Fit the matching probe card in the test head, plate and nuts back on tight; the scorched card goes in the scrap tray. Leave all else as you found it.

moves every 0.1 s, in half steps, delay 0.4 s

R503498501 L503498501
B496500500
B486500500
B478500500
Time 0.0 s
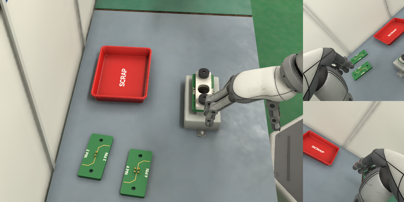C549 R541663496500600500402500522104t509490633i525612635m507613635r489613631e591621574 L543659381500600500598500478104t509510633i525388635m506387635r489387631e619667333

B479500500
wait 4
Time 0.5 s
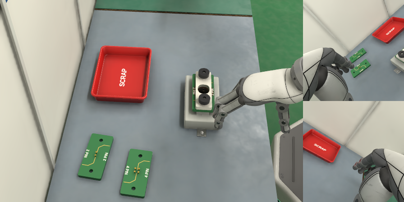C549 R549663494500600500402500522104t509490633i525612635m507613635r489613631e598620572 L551659379500600500598500478104t509510633i525388635m507387635r489387631e626667332

hold
hold
R504498502
hold
hold
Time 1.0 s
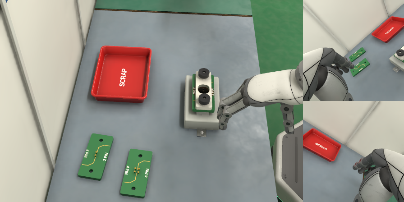C549 R548664494501600500402501522104t509490633i525612635m507613635r489613631e598621572 L550660380500600500598500478104t509510633i525388635m506387635r489387631e626667332

hold
hold
hold
Lr499514501
Lr499542493
